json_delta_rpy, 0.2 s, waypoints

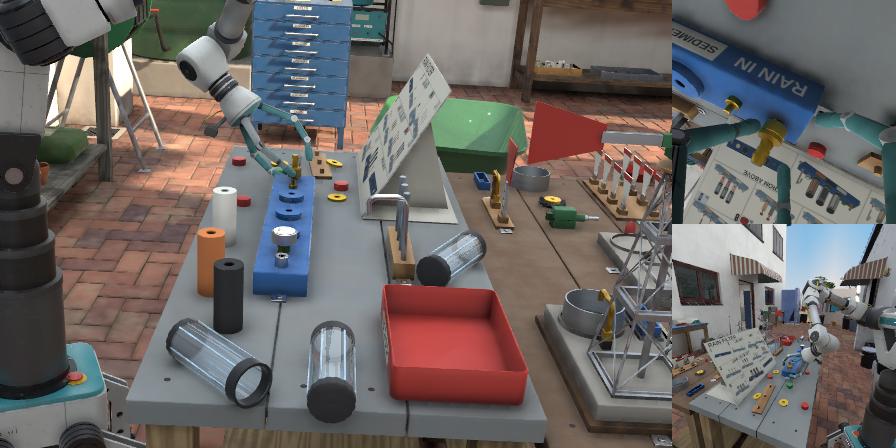R 547 -121 61, 57 -45 -68, 58 81 -5, 65, tips 0 -36 200, 40 22 200, -30 17 200. Base. Camera -60 -1663 574, 39 85 -36, 92 -40 6

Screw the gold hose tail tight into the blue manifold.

{"arm": {"position": {"x": -0.3, "y": -0.2, "z": 28.6}, "grip": 0.33, "thumb": {"thumb_x": 0.0, "thumb_y": 0.7, "thumb_z": -0.1}, "index": {"index_x": -8.7, "index_y": -3.5, "index_z": -0.7}, "middle": {"middle_x": 0.1, "middle_y": 0.2, "middle_z": -0.1}}, "base": {"forward": 0.1, "left": 0.0, "turn_left": 0.0}}
